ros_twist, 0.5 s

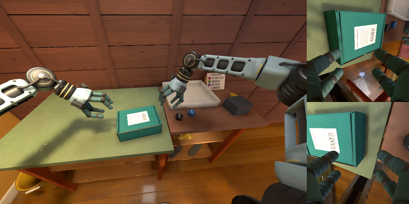R 515 -182 166, -1 41 -91, 2 -91 -41, 60, tips 18 -38 132, 19 38 131, -19 38 131, -19 -38 131. L 511 119 187, 1 -67 -74, 1 -74 67, 50, tips 19 33 131, 19 -33 131, -19 -33 131, -19 33 131. Base. Head -13 40. Camera 137 -19 510, 74 -17 -65, -22 -97 0

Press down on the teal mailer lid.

finished: true
